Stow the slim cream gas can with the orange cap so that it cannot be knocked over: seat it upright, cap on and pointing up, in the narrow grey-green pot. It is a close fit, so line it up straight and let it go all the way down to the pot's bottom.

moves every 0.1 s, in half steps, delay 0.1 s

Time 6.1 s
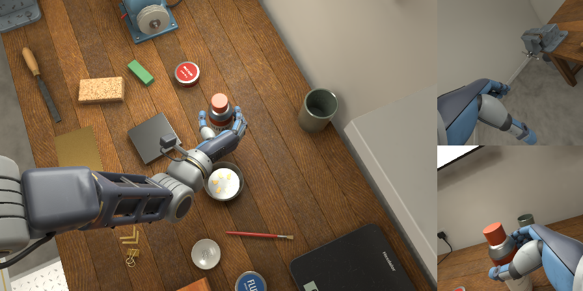C572 R493668324495534594600499506058t512502605i518574606m504570605r490572602e433585261 L304648338500600500539500408081t513510603i518411604m503411605r489410602e339559249

Rt501518500i500492500m500497499
Rt501523498i500488499m500494499
Rt501517498m500494499r500499500
Rt501519496i500489498m500489498r500496500
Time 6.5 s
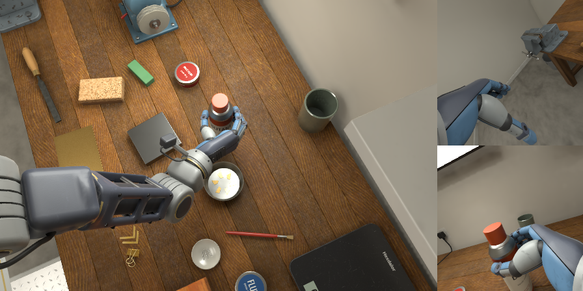C572 R493668324495534594600499506048t513510605i518570606m503570605r490569602e433585261 L304648338500600500539500408081t513510603i518411604m503411605r489410602e339559249

Rt501520496i500488498m501488498
hold
Ri499490499r500496499
Rt500522496
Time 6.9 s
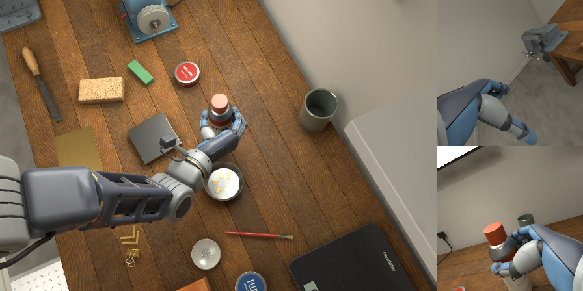C572 R493668324495534594600499506046t513510605i518568605m504568605r490567602e433585261 L304648338500600500539500408081t513510603i518411604m503411605r489410602e339559249

R499494498500502500500
R499482498500506500500
R501466497500510500500
R511440501500520500500
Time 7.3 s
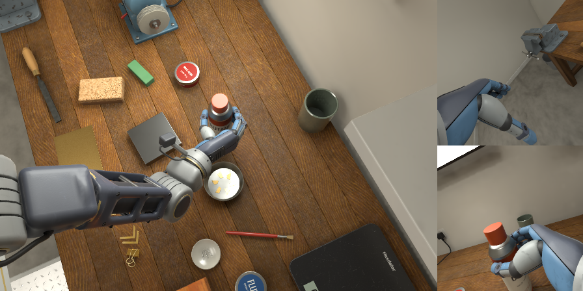C572 R493667324496534594600500504046t513510605i517568605m504568605r489567602e432584262 L304648338500600500539500408081t513510603i518411604m503411605r489410602e339559249

R522418504500528500500
R539410504500534500500e454448514
R554420504500534500500
R550444505500526500500
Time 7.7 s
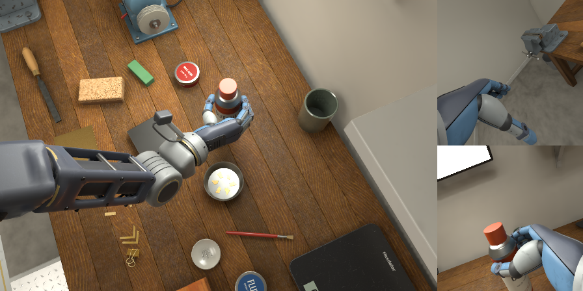C572 R497654325511534593599500489046t513510605i517568605m504568605r489567602e423573264 L304648338500600500539500408081t513510603i518411604m503411605r489410602e339559249

R539468504500520500500e475498554
R534480502500516500500e460510594
R533478504500514500500e450524614
R537476503502516499500e450538614
